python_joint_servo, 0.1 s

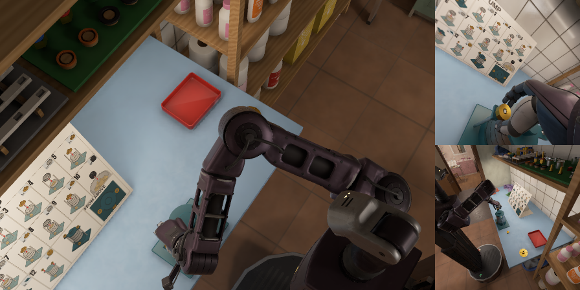R joints 114 -12 -114 109 76 -81 136, 393 132 170, 0 0 -100, 97 -24 0, 32, tips 12 17 104, 20 61 105, 5 62 105, -8 34 55, -17 32 50. Torso joints 684. Base. Camera 160 277 1305, 24 -33 -91, -81 -59 1
arm.servo_j([1.994, -0.206, -1.993, 1.901, 1.327, -1.415, 2.376])
arm.gripper.move(0.032)
arm.move_thumb(0.012, 0.017, 0.104)
arm.move_index(0.020, 0.061, 0.105)
arm.move_middle(0.005, 0.062, 0.105)
arm.move_ring(-0.008, 0.034, 0.055)
arm.move_little(-0.017, 0.032, 0.050)
torso.move(0.684)
base.move(0.000, 0.000, 0.000)

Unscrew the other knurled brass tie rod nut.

arm.servo_j([1.994, -0.207, -1.994, 1.900, 1.328, -1.414, 2.375])
arm.gripper.move(0.027)
arm.move_thumb(0.012, 0.021, 0.104)
arm.move_index(0.020, 0.056, 0.105)
arm.move_middle(0.005, 0.057, 0.105)
